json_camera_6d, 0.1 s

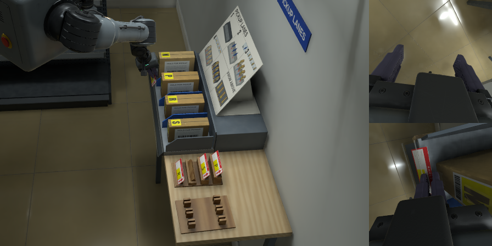R -145 -233 2125, 26 47 84, 95 -30 -13, 9. L -464 -459 2165, -7 70 71, 78 48 -40, 94. Base. Camera 1397, 7 -70 -71
{"right": {"position": [-0.145, -0.233, 2.125], "rotation": [-0.192, -0.828, 0.526, 0.945, -0.300, -0.128], "gripper": 0.009}, "left": {"position": [-0.464, -0.459, 2.165], "rotation": [0.623, -0.526, 0.580, 0.780, 0.480, -0.402], "gripper": 0.094}, "base": [0.000, 0.000, 0.000]}

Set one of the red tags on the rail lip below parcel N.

{"right": {"position": [-0.144, -0.231, 2.125], "rotation": [-0.203, -0.826, 0.527, 0.940, -0.314, -0.131], "gripper": 0.000}, "left": {"position": [-0.463, -0.458, 2.165], "rotation": [0.623, -0.525, 0.580, 0.780, 0.480, -0.402], "gripper": 0.094}, "base": [0.000, 0.000, 0.000]}
